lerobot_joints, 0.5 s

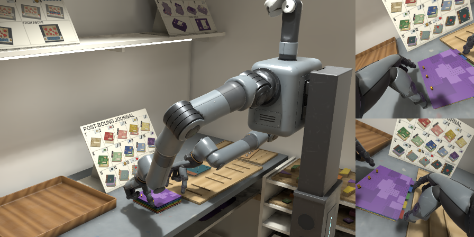R joints 23 10 -76 89 -14 -76 105, 429 124 46, 4 25 -97, 97 -24 -2, 49, tips 16 2 124, 28 91 125, 6 44 75, -13 40 66. L joints 25 81 -80 101 -15 -10 118, 467 302 44, -4 -27 -96, -100 2 3, 65, tips 16 9 123, 29 -101 125, 6 -44 75, -13 -40 67. Torso joints 778. Base. Camera -516 1480 806, 55 -79 -27, -82 -58 3
{"right_j1.pos": 23.0, "right_j2.pos": 10.2, "right_j3.pos": -76.2, "right_j4.pos": 89.2, "right_j5.pos": -13.9, "right_j6.pos": -75.8, "right_j7.pos": 105.3, "right_grip.pos": 51, "right_thumb_x.pos": 16.4, "right_thumb_y.pos": 2.1, "right_thumb_z.pos": 123.7, "right_index_x.pos": 27.6, "right_index_y.pos": 90.8, "right_index_z.pos": 125.0, "right_middle_x.pos": 5.6, "right_middle_y.pos": 43.7, "right_middle_z.pos": 75.0, "right_ring_x.pos": -13.1, "right_ring_y.pos": 40.4, "right_ring_z.pos": 66.4, "left_j1.pos": 25.4, "left_j2.pos": 81.1, "left_j3.pos": -79.9, "left_j4.pos": 101.4, "left_j5.pos": -14.7, "left_j6.pos": -10.2, "left_j7.pos": 118.1, "left_grip.pos": 67, "left_thumb_x.pos": 16.3, "left_thumb_y.pos": 8.6, "left_thumb_z.pos": 123.2, "left_index_x.pos": 28.5, "left_index_y.pos": -101.0, "left_index_z.pos": 125.2, "left_middle_x.pos": 5.6, "left_middle_y.pos": -43.8, "left_middle_z.pos": 75.1, "left_ring_x.pos": -13.1, "left_ring_y.pos": -40.4, "left_ring_z.pos": 66.8, "t1.pos": 778.3, "forward.pos": 0.0, "left.pos": 0.0, "turn_left.pos": 0.0}

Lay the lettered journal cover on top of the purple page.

{"right_j1.pos": 23.0, "right_j2.pos": 10.5, "right_j3.pos": -75.7, "right_j4.pos": 90.8, "right_j5.pos": -13.6, "right_j6.pos": -77.0, "right_j7.pos": 104.4, "right_grip.pos": 49, "right_thumb_x.pos": 17.4, "right_thumb_y.pos": 4.1, "right_thumb_z.pos": 123.7, "right_index_x.pos": 27.6, "right_index_y.pos": 88.8, "right_index_z.pos": 125.0, "right_middle_x.pos": 5.6, "right_middle_y.pos": 43.7, "right_middle_z.pos": 74.6, "right_ring_x.pos": -13.1, "right_ring_y.pos": 40.4, "right_ring_z.pos": 66.6, "left_j1.pos": 26.6, "left_j2.pos": 82.6, "left_j3.pos": -80.8, "left_j4.pos": 103.2, "left_j5.pos": -13.8, "left_j6.pos": -10.6, "left_j7.pos": 117.9, "left_grip.pos": 65, "left_thumb_x.pos": 17.3, "left_thumb_y.pos": 6.6, "left_thumb_z.pos": 124.2, "left_index_x.pos": 28.5, "left_index_y.pos": -99.0, "left_index_z.pos": 125.2, "left_middle_x.pos": 5.6, "left_middle_y.pos": -43.8, "left_middle_z.pos": 75.2, "left_ring_x.pos": -13.2, "left_ring_y.pos": -40.4, "left_ring_z.pos": 67.0, "t1.pos": 778.4, "forward.pos": 0.0, "left.pos": 0.0, "turn_left.pos": 0.0}
